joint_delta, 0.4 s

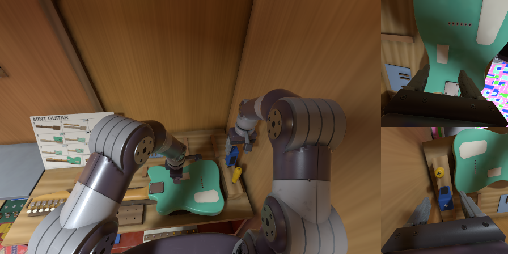R joints 9 9 24 96 0 50 -9, 430 -250 255, 1 0 -100, 0 100 0, 70. L joints -30 19 29 101 -13 22 125, 412 8 147, 17 0 -99, -98 11 -17, 70. Torso joints 730. Base. Camera 23 -10 810, 71 -7 -70, -10 -99 0

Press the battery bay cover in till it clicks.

R500502500498499500501500 L496419548554369445597499 B500500500
